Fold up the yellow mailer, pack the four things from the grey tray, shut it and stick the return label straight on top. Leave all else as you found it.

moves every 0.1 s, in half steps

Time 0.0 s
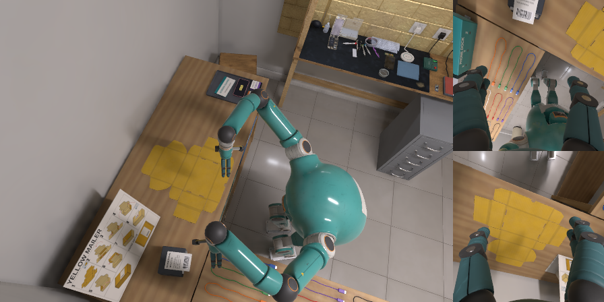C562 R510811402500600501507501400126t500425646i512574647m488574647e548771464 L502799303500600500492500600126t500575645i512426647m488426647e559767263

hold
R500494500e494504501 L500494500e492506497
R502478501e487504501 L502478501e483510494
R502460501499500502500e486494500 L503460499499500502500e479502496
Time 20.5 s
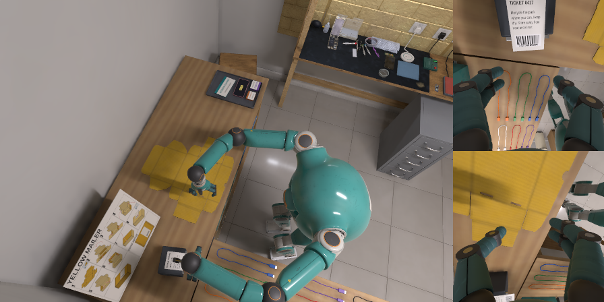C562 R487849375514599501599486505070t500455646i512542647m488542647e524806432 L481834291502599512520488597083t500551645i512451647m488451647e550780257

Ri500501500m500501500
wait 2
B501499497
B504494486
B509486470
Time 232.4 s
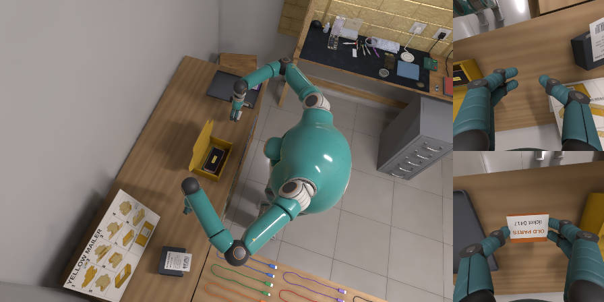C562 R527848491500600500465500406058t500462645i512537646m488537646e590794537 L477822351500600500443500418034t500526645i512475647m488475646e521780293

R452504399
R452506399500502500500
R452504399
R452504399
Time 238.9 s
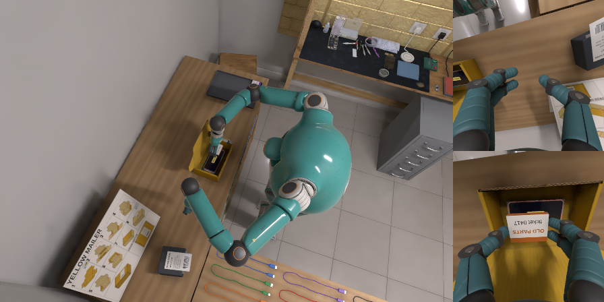C562 R502847441500600500464500407063t500459645i512539647m488539647e549801499 L476822351500600500443500418034t500526645i512475647m488475646e521780293

R547500602t500496500i500504500m500504500
R548500601500498500500t500495500i500505500m500505500
R546500600t500490500i500510500m500510500
R548500601m500509500
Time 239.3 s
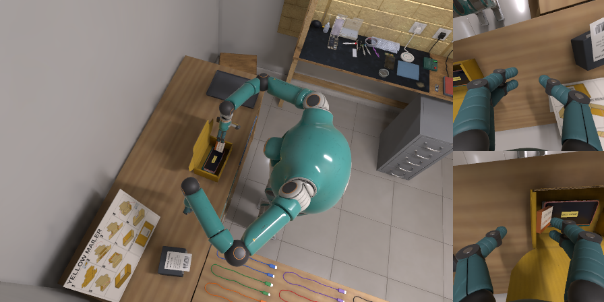C562 R512847462499600499465499406074t500453646i512545647m488545647e563801517 L477822351500600500443500418034t500526645i512475647m488475646e521780293

R548500601503500499500e576480571
R547498602503498499500
R545498601
R546500600
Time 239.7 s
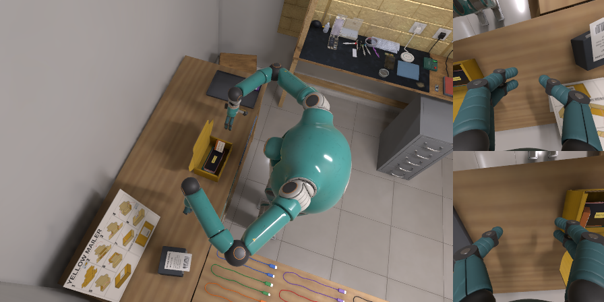C562 R523847484500600500466500406085t500448645i512550647m488551647e580797531 L477822351500600500443500418034t500526645i512475647m488475646e521780293

R548500601
R547498602502498501500
R545498601
R545498601
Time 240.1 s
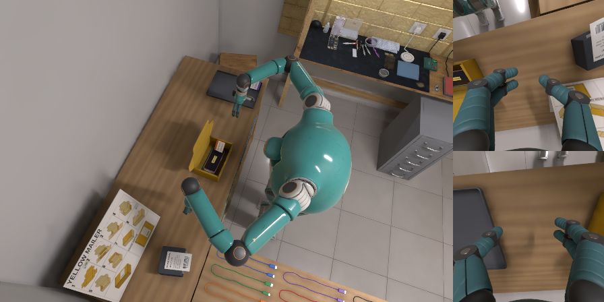C562 R533847506499600500466500406085t500448645i512550647m488551647e600791540 L477822351500600500443500418034t500526645i512475646m488475646e521780293

R545500601501498498500
R545498601
R548498601
R548498601
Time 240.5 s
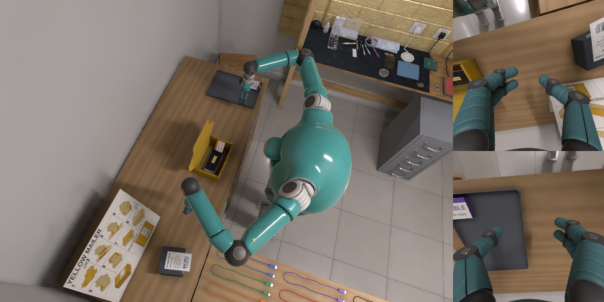C562 R543846528500600500467500406085t500448645i512550647m488551647e616782543 L477822351500600500443500418034t500526645i512475646m488475646e521780293

R546500600502498501500
R545500601
R547502602
R545510601
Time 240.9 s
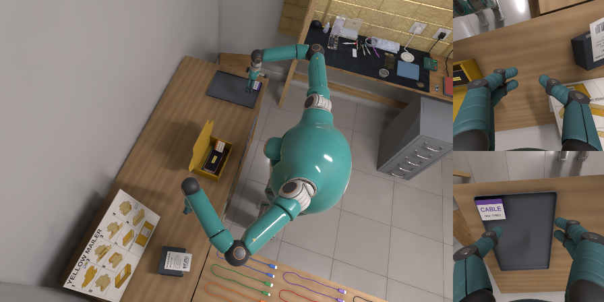C562 R554847549499600500468500405085t500448645i512550647m488551647e627773542 L477822351500600500443500418034t500526645i512475646m488475646e521780293

R545520599501498498500
R540536586
R532550570e502514501
R518542542e500510500
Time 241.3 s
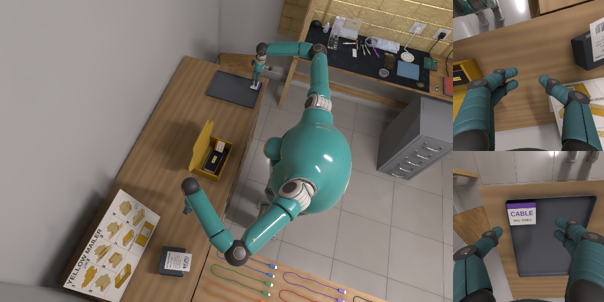C562 R562854567500600499469499405085t500448645i512550647m488551647e629774542 L477822351500600500443500418034t500526645i512475647m488475646e521780293

R507516516e500504500
R501500503
hold
L501502503t500503500i500497500m500497500
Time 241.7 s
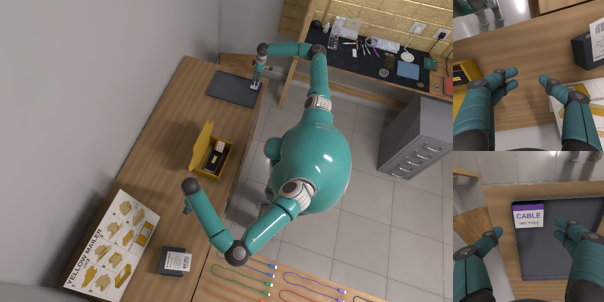C562 R563856570500600500469500405085t500448645i512550647m488551647e629775542 L477822351500600500443500418034t500526645i512475647m488475646e521780293

L508506521508510503500t500512500i500489500m500488500
L516514546516524505500t500513500i500487500m500487500
L522518559520530505500
L525518563522532507500
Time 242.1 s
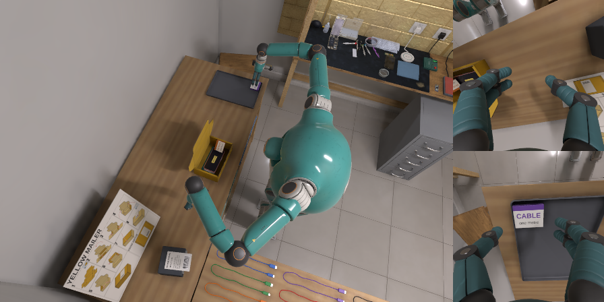C562 R563856570500600500469500405085t500448645i512550647m488551647e629775542 L479824358498600507434504425055t500537645i512465647m488465646e521783293

L525518563522532507500
L523518561522532507500
L523518561522530507500
L523518561523530505500
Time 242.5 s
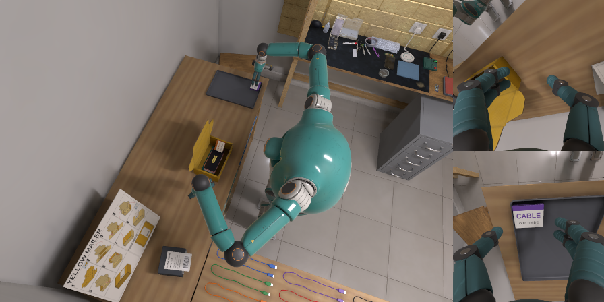C562 R563856570500600500469500405085t500448645i512550647m488551647e629775542 L484828371497597524418511444060t500539645i512462646m488462646e521788294

L522518563523532505500
L520518562522532507500
L520520562522532507500
L522520563522532507500
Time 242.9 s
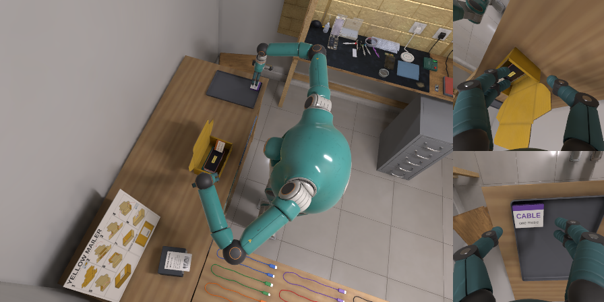C562 R563856570500600500469500405085t500448645i512550647m488551647e629775542 L490832387501591541406515470060t500539645i512462646m488462646e520796297

L519520564522530507500
L517520563522530507500
L516520564522532507500
L516520564522532507500
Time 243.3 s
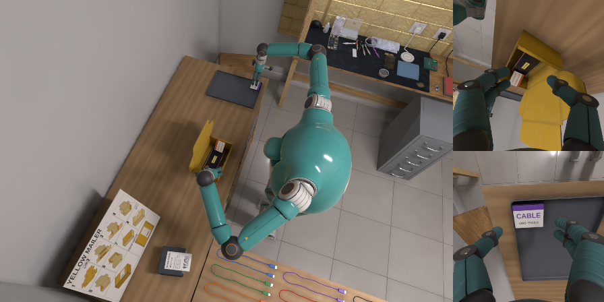C562 R563856570500600500469500405085t500448645i512550647m488551647e629775542 L494836401508584554401513495060t500539645i512462646m488462646e518805303

L516520564522530507500
L516520564522530507500
L515522563522532507500
L515524563522532507500
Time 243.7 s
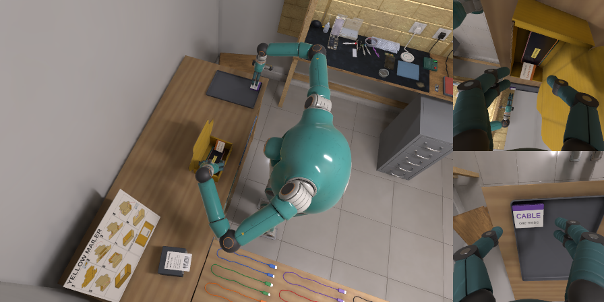C562 R563856570500600500469500405085t500448645i512550647m488551647e629775542 L497840415519575564402507520060t500539645i512462646m488462646e517814311

L514526565520528505500
L513530570518524504500
L511538580512516503500
L509548588
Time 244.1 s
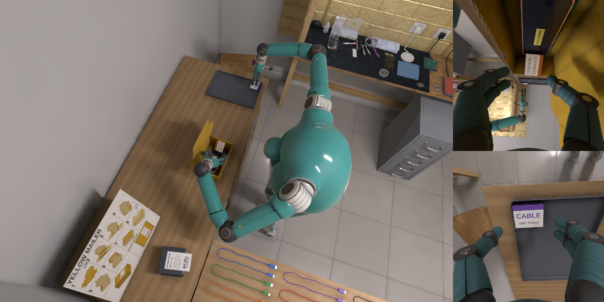C562 R563856570500600500469500405085t500448645i512550647m488551647e629775542 L500845428528567569407501537061t500539645i512462646m488462646e516823324

L507546580
L505536560499500502500
L502520534
hold
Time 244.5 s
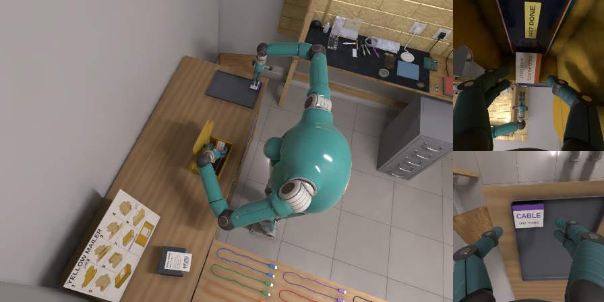C562 R563856570500600500469500405085t500448645i512550647m488551647e629775542 L502854444529567569408500539061t500539645i512462646m488462646e515826336

hold
hold
hold
hold
L507514516
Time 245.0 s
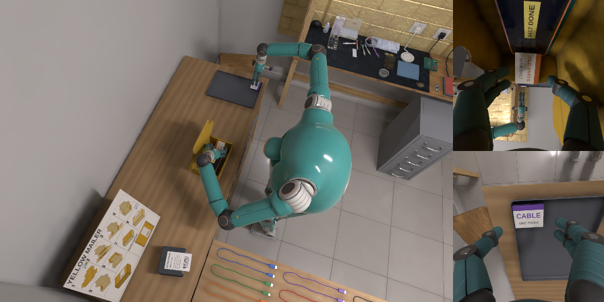C562 R563856570500600500469500405085t500448645i512550647m488551647e629775542 L502854444529567569408500538061t500539645i512462646m488462646e515826336

L513526529
L514526530
L510520522
L507514516
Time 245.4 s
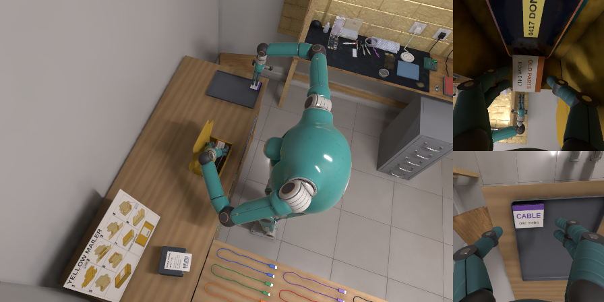C562 R563856570500600500469500405085t500448645i512550647m488551647e629775542 L504859450529567569408500538061t500539645i512462646m488462646e516829341

L504508509
hold
hold
hold
Lt500492500i500508500m500508500
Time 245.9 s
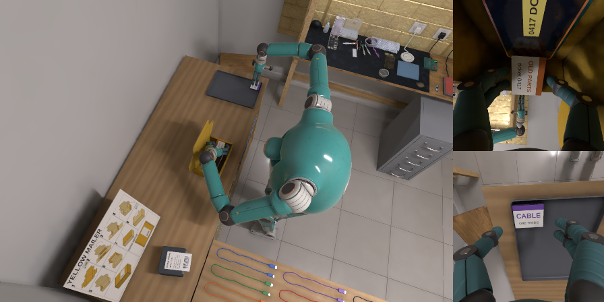C562 R563856570500600500469500405085t500448645i512550647m488551647e629775542 L505860451529567569408500538060t500539645i512462646m488462646e516829342

Lt500498500i500502500m500501500
Lt500494500i500505500m500505500
Lt500495500i500505500m500505500
Lm500505500
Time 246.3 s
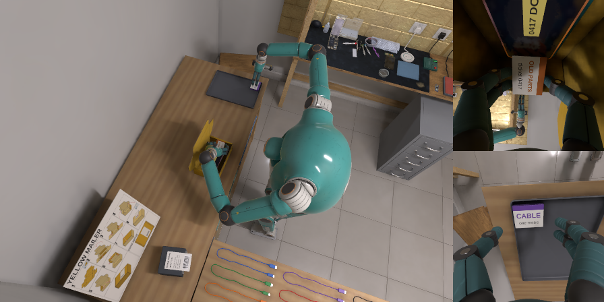C562 R563856570500600500469500405085t500448645i512550647m488551647e629775542 L505860451529567569408500538048t500533645i512468647m488468646e516829342

Lt500496500i500505500m500504500
Li500502500m500502500
Lt500491498i500506499m500506499
Lt500486496i500510497m500509498
Lm500510498
Lt500487497i500511498m500511498
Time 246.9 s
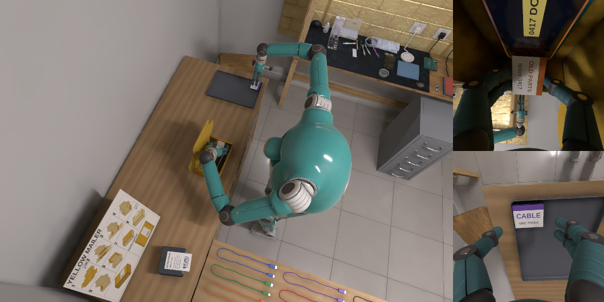C562 R563856570500600500469500405085t500448645i512550647m488551647e629775542 L505860451528567569408500538045t500531645i512469646m488469646e516829342

hold
hold
L498494496497500501500t500487497
L496488491493500503500
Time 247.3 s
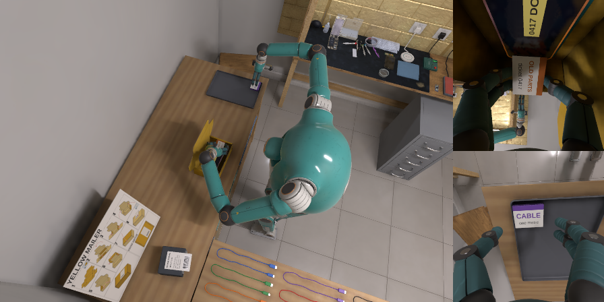C562 R563856570500600500469500405085t500448645i512550647m488551647e629775542 L504860450528567568408500538045t500531645i512469647m488469646e516829341

L496486488487500506500
L494490487479500508500
L492492486472500511500
L492494486467500512500
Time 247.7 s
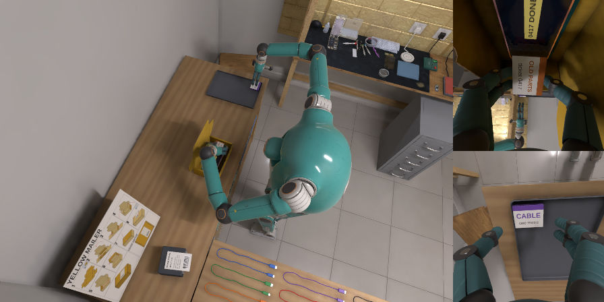C562 R563856570500600500469500405085t500448645i512550647m488551647e629775542 L503858447524578558408500538045t500531645i512469647m488469646e512823343

L493496484464500513500
L493496484464500513500
L493498484464500513500
L492502483463500514500
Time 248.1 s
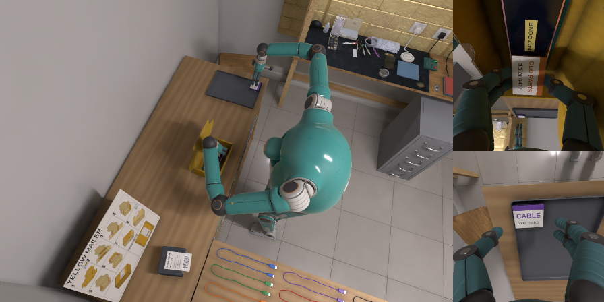C562 R563856570500600500469500405085t500448645i512550647m488551647e629775542 L502858443516592535407501538045t500531645i512469647m488469646e506814350

L492506483463500514500
L493510484465502514500
L493512481465502514500
L493512481464500513500
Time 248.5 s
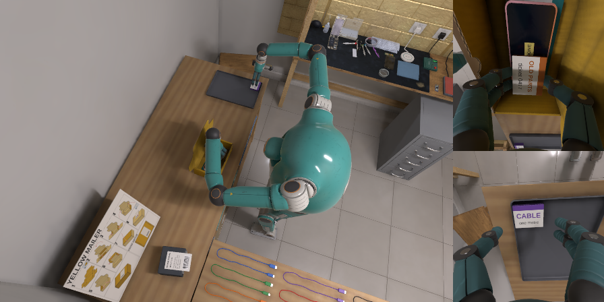C562 R563856570500600500469500405085t500448645i512550647m488551647e629775542 L500860439505599510408501538045t500531645i512469647m488469646e504808359

L493518481468500513500
L494524482475500510500
L496526488485500505500
L498520496
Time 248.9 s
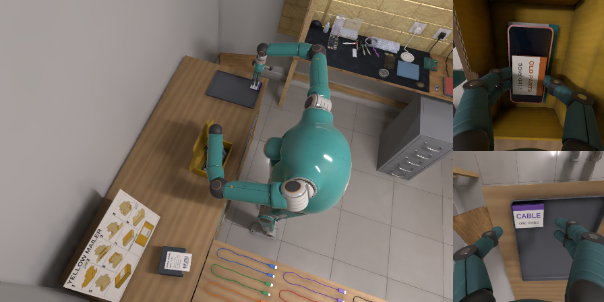C562 R563856570500600500469500405085t500448645i512550647m488551647e629775542 L498864435498600492407502538045t500531645i512469647m488469646e505806366

L501512498
hold
hold
Lt500490498i500508499m500508499
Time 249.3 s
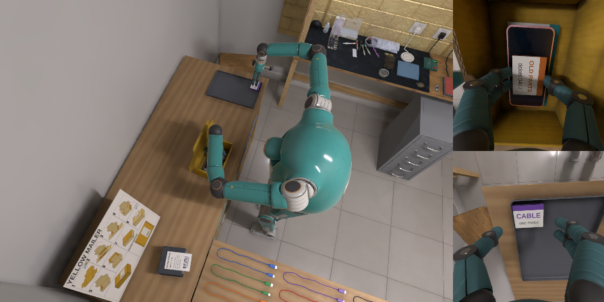C562 R563856570500600500469500405085t500448645i512550647m488551647e629775542 L498866435498600491407502538045t500531645i512469647m488469646e505806366

Lt500497500i500503500m500503500
Lt500501500i500499500m500499500
Lt500502500i500498500m500498500
Lt500502500i500496500m500496500
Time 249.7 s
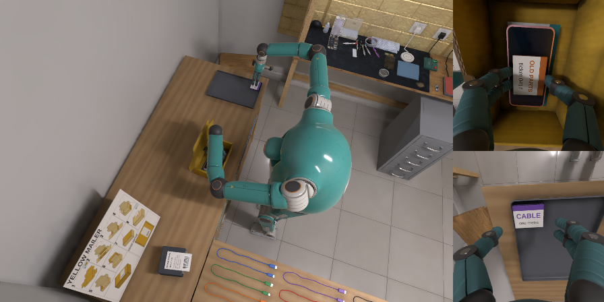C562 R563856570500600500469500405085t500448645i512550647m488551647e629775542 L498866435498600491407502538048t500534645i512468647m488469646e505806366

L500502500t500503500i500495500m500495501
Lt500507500i500494500m500491501
Lt500506500m500490501
Lm500490501
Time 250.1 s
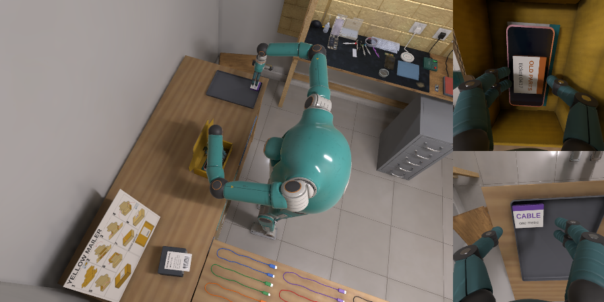C562 R563856570500600500469500405085t500448645i512550647m488551647e629775542 L498866435499600491407502538061t500540645i512462647m488461647e505806366

Lt500501500m500492500
Lm500500499
Lm500503500
hold
hold
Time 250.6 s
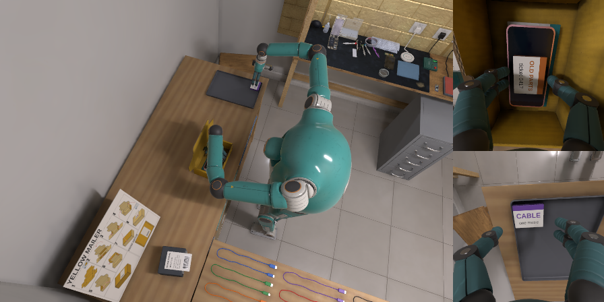C562 R563856570500600500469500405085t500448645i512550647m488551647e629775542 L498866435498600491407502538062t500540645i512462647m488460647e505807366

L500498500
L500488500
L500480500
L500484500
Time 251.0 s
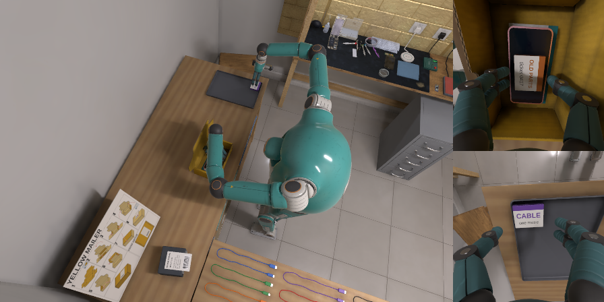C562 R563856570500600500469500405085t500448645i512550647m488551647e629775542 L498864435498600491407502538062t500540645i512462647m488461647e505805366

hold
hold
hold
L504456490
L508412476e481452474
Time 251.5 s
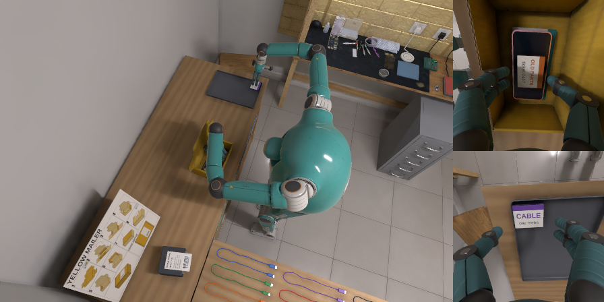C562 R563856570500600500469500405085t500448645i512550647m488551647e629775542 L499857433498600491408502538062t500540645i512461647m488461647e504804365

L510400457e474428455
L510416438500498500500e475420437
L502444417500496500500e484434417
L493466401500492500500e494460404
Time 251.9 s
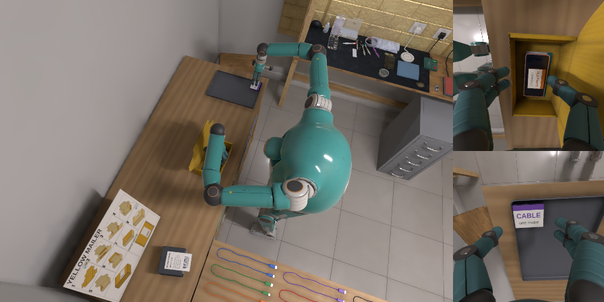C562 R563856570500600500469500405085t500448645i512550647m488551647e629775542 L500841419497600492407500536062t500540645i512461647m488461647e499789352

L491484409501480498500
L491490424501468498500
L492492434501462498500
L493492436502462501500
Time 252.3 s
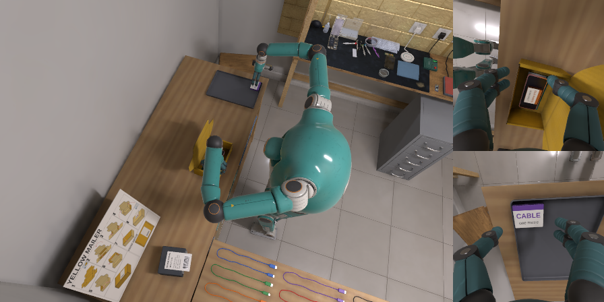C562 R563856570500600500469500405085t500448645i512550647m488551647e629775542 L498839404499600493401500517062t500540645i512461647m488461647e500786334

L493494436502462501500
L491492435502462501500
L491494435502460501500
L490492437502462501500
